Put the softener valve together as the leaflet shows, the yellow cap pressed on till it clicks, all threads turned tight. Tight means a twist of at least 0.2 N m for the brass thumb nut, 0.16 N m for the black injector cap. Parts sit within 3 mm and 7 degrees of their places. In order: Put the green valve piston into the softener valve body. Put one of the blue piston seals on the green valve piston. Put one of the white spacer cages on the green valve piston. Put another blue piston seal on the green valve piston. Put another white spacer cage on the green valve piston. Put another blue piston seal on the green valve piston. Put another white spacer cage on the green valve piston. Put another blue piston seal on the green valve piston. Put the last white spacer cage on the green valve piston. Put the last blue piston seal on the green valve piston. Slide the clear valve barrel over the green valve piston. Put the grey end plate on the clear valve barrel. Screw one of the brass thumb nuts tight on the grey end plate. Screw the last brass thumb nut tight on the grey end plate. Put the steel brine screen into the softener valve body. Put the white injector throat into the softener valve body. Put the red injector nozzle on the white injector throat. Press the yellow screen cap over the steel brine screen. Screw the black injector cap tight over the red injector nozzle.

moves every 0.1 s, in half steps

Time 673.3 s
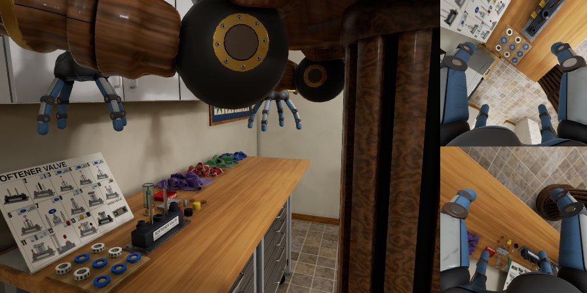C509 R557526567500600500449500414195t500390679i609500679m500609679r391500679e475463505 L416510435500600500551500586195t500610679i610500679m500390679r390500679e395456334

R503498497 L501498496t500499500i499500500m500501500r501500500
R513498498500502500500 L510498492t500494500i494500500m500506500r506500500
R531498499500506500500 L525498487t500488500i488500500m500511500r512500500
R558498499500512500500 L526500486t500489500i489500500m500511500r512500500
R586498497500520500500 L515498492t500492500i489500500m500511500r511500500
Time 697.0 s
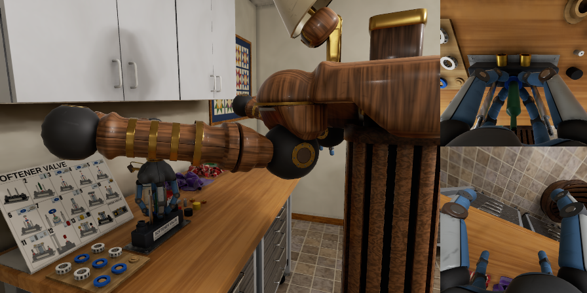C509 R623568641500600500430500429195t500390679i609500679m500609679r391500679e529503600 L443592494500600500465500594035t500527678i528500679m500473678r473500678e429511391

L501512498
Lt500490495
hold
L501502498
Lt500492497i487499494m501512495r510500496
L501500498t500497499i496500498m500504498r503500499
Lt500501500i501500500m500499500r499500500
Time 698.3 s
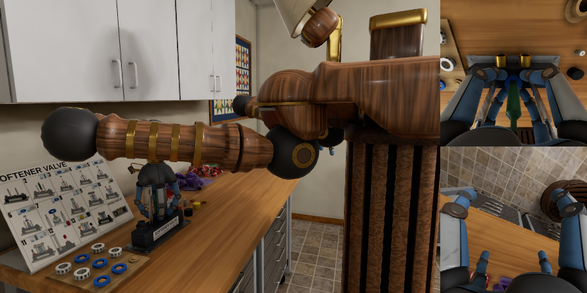C509 R623568641500600500430500429195t500390679i609500679m500609679r391500679e529503600 L443592494500600500465500594045t500532679i532500679m500468679r468500678e429511391

L501432498
L501410498t500499500i499500500m500501500r500500501
L501400498t500499500i499500500m500501500
L498402494
L488416481
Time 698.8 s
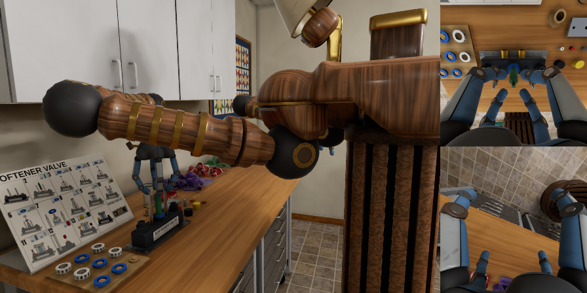C509 R623568641500600500430500429195t500390679i609500679m500609679r391500679e529503600 L443571494499600501466499594047t500533679i534500679m500467679r466500679e432498390

L477434465
L464464442
L453494424
L449522419
L453542424
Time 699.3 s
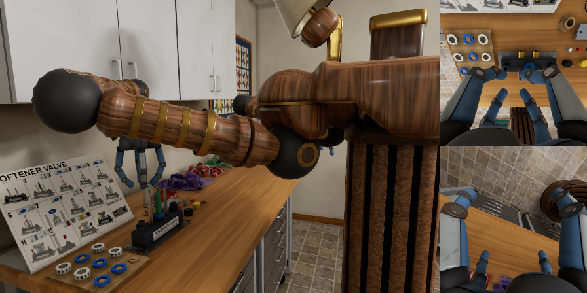C509 R623568641500600500430500429195t500390679i609500679m500609679r391500679e529503600 L433561479500600501466499594047t500533679i533500679m500467679r466500679e436497374

L458562435e508550450
L465574445
L472580452
L472582454
L474582453
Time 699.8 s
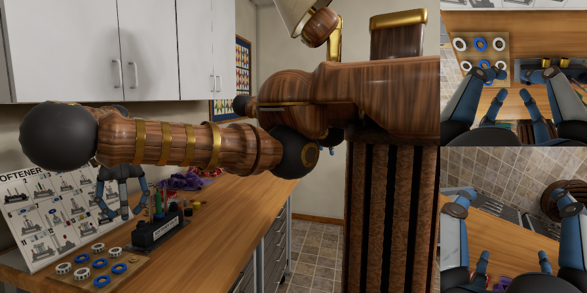C509 R623568641500600500430500429195t500390679i609500679m500609679r391500679e529503600 L424579465500600501466500594047t500533679i533500679m500467679r466500679e439511360

L475576455
L479560464
L486542475
L494520487
L499504496
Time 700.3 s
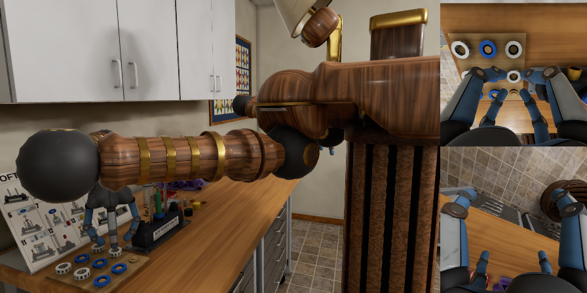C509 R623568640500600500430500429195t500390679i609500679m500609679r391500679e529503600 L417597456500600501465499594047t500533679i533500679m500467679r466500679e442519354

hold
hold
L504518499
L502536499t500497500i497500500m500502500r504500500
L502542499t500492500i492500500m500508500r506500500
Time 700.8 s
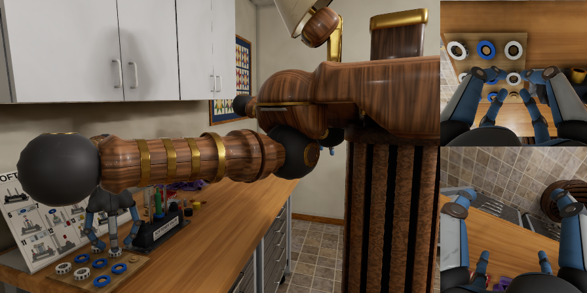C509 R623568641500600500430500429195t500390679i609500679m500609679r391500679e529503600 L418601456500600500465500594046t500533679i533500679m500467679r467500679e442521354

L501538498t500495500i495500500m500510500r506500500
L501524498t500495500i495500500m500505500r506500500
Lt500499499i499500499m500501499r502500499
Lt500495498i493500497m500506497r507500497
Lt500491496i487500494m500513494r512501494
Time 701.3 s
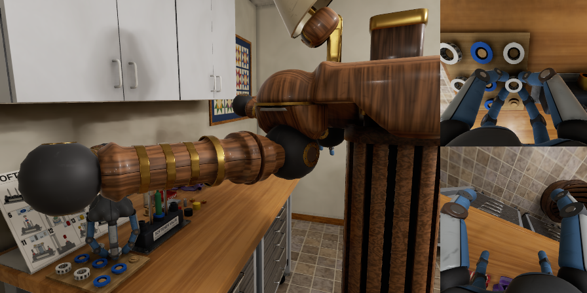C509 R623568641500600500430500429195t500390679i609500679m500609679r391500679e529503600 L417606456500600500465500594035t500527679i527500679m500473679r473500679e441524354

Lt500488494i484500492m500516492r516501492
hold
L504494499i486501493r515500492
L505478503t500490495
L506456507
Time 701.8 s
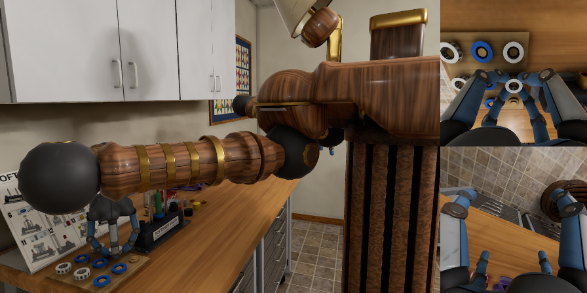C509 R623568641500600500430500429195t500390679i609500679m500609679r391500679e529503600 L418605456500600501465499594032t500526678i525499678m499475678r474500678e441523354

L513428515e494468514
L519408524e490460524
L525404535
L529406542i487503494m502514493r515499493
L534412546
